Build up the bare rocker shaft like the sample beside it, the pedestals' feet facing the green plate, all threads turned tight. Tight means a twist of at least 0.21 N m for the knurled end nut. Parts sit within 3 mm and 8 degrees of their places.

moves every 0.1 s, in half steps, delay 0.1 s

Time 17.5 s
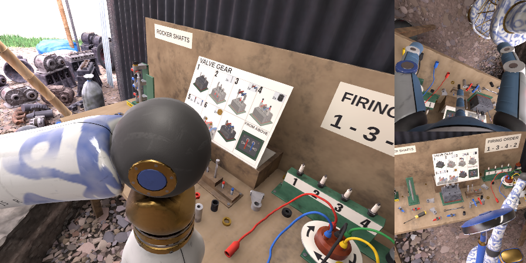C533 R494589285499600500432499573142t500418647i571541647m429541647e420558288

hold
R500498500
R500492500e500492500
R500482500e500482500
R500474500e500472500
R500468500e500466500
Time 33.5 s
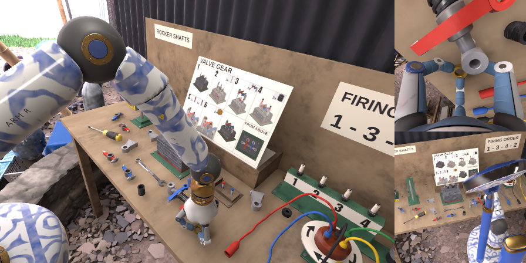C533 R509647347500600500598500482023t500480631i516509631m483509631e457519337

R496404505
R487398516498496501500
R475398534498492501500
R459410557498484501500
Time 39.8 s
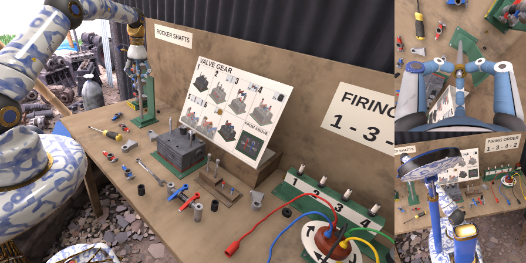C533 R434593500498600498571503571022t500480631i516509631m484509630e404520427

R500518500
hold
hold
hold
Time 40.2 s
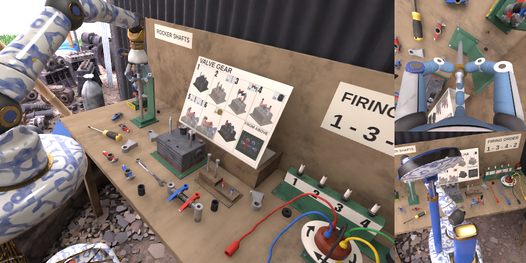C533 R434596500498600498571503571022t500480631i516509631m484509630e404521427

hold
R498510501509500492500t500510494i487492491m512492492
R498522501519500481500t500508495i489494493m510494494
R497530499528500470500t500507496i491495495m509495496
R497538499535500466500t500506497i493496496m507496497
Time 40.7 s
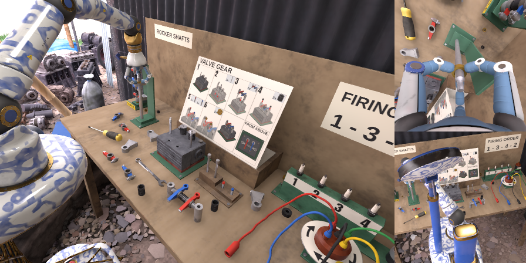C533 R434601501510599510570486570022t500479631i515508631m483509631e398513423

R497540499536500463500t500505498i494496497
R497544499536500463500m507496496
R497552499530500469500t500504498i495496496m507496496
R497562499524500478500t500504499i495496496m507496496
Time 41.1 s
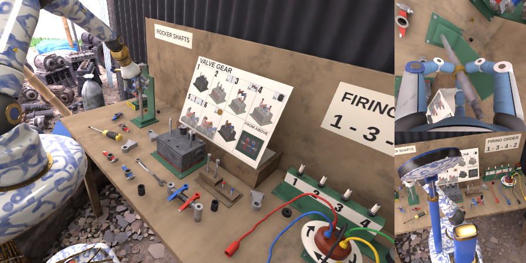C533 R435610501533588533563453562024t500480630i516509632m482510632e385508420

R497578499515500486500t500503499
R499588498i495497497m507496496
R499596498
R497594499i495497497m507495495
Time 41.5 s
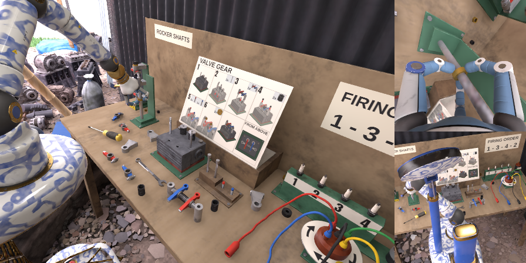C533 R435627501538584539560446559023t500480630i516508632m482510633e381518427

R497584499t500502500
R499572498t500501500i494498497
R499554498
R497538499
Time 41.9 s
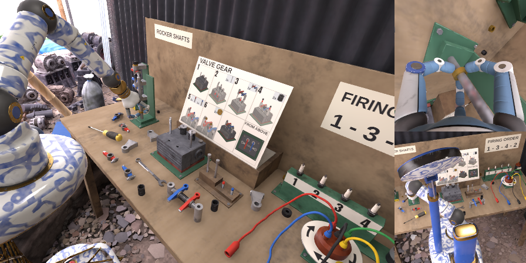C533 R435642501538584539560446559023t500480630i516509632m482510632e381528433

R497522499m508496495
R497512499t500501501
hold
hold
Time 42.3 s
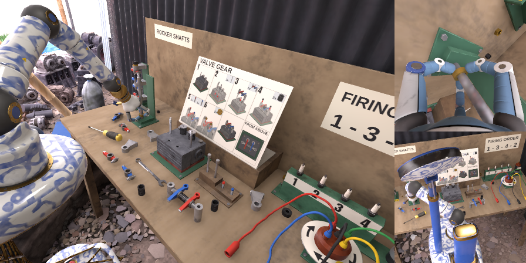C533 R435645501538584539560446559023t500481630i516510632m482511632e381530434

Ri494497496
hold
Ri496497497m506496496
Rt500500501i498499499m502499499
Rt500499500i501500500m499500500
Rt500498500i501501500m499500500
R500502500t500497501i502501500m499501500
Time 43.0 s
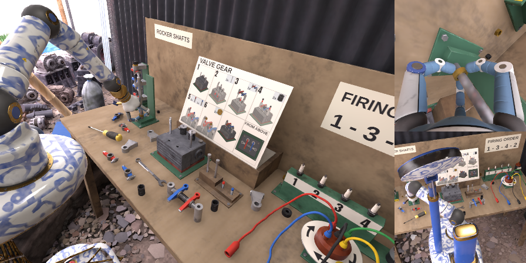C533 R435645501538584539560446559025t500482629i517510632m480511633e381530434

R500488500t500496501i502501500m499501500
R499474498t500492502i506503500m496503499
R488464489t500491502i507504500m494503499
R479462478t500491502m496502499
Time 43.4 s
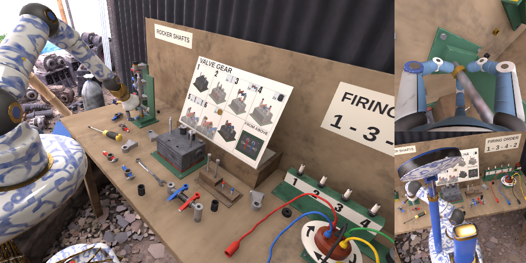C533 R434642501538584539559446559034t500475630i521512632m477513633e380526432

R470462467499504503500t500496502m498501500
R466466462500510507500
R472474468502514511500t500501500i501500500
R483482478501514509500t500501500
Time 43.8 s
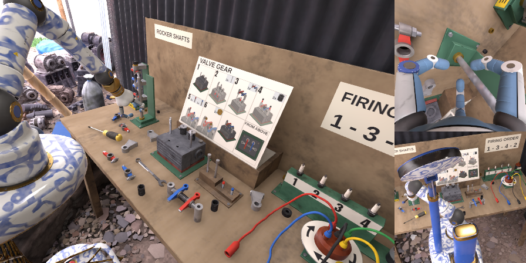C533 R428634494537585538564447556043t500470633i525515632m474515632e375518426

R492492488502508506500
R498498497
hold
hold
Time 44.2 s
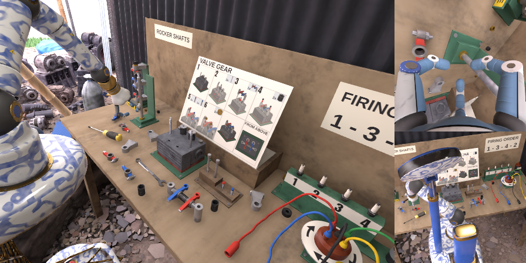C533 R426632492536586537568449552043t500470633i525515632m474515632e375516425

hold
Rt500494506i506503506m495503506
Rt500482512i519511514m481511514
Rt500464515i531518515m469518515
Rt500459508i535520508m465520508
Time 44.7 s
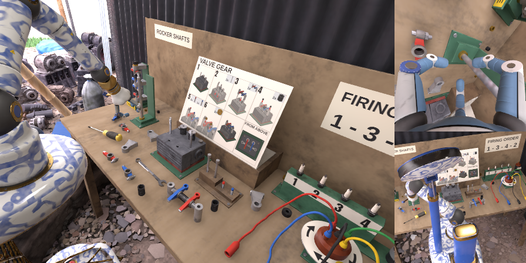C533 R426633492536586537568449552068t500459642i537521643m463521643e375516425

Rt500467502i524514502
Rt500482498i516510498m484509498
hold
hold
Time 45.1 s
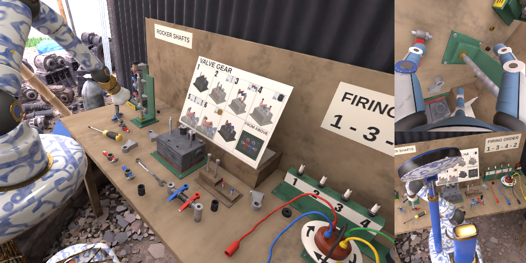C533 R426633492536586537568449552142t500420647i568539647m432539647e375516425

Rt500499500
R499496498t500505500i498499500m503499500
R497486495t500513500i493496500m508496500
R494474490i490494500m510494500
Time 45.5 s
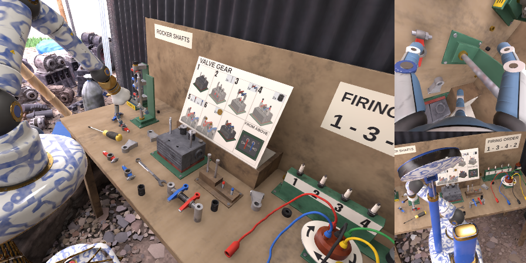C533 R426632492536586537568449552142t500422647i569540647m431540647e375515424

R489460483t500509500i491494500m509494500
R487452480t500506500i491495500m509494500
R488448474498502501500t500505500i491495500m510495500
R492448472499506503500t500505500i491495500m510495500
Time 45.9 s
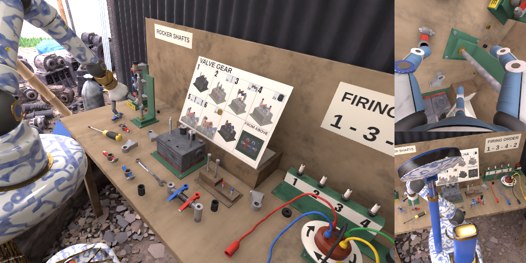C533 R424623488536586537568449552115t500434647i557533647m444532647e373508418

R497450469502516511500t500505500i491495500m510495500
R501456468502526518500t500507500i491495500m510494500
R509464466502534522500t500508500i491494500m510494500
R514470467502536522500t500508500i490494500m510494500
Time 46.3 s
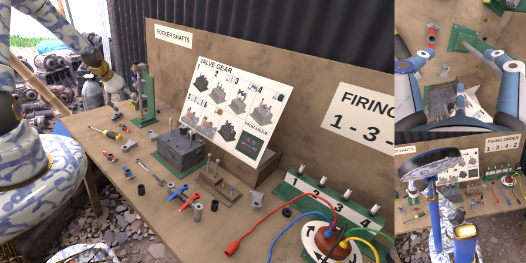C533 R423613481533588533579455542093t500442647i546527647m456526647e375500409

R519478466502538522500t500508500i490494500m510494500
R523488469501538523500t500508500i490494500m510494500
R527498471500538522500t500508500i489494500m510494500
R529502474499538520500t500511500i495497500m505497500
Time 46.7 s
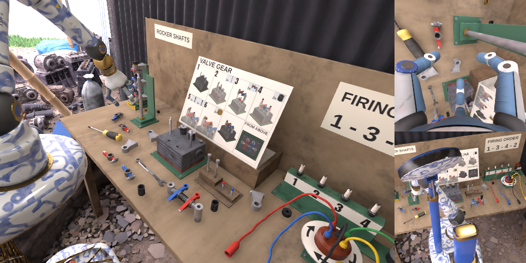C533 R427610474526593527594469517068t500452647i535520647m467519647e380497406

R528508477499538520500t500512500i495497500m504498500
R528514480500538519500t500512500
R530518483499538517500t500503499i492496498m506496498
R529520486496538517500t500502500i498499500m501499500
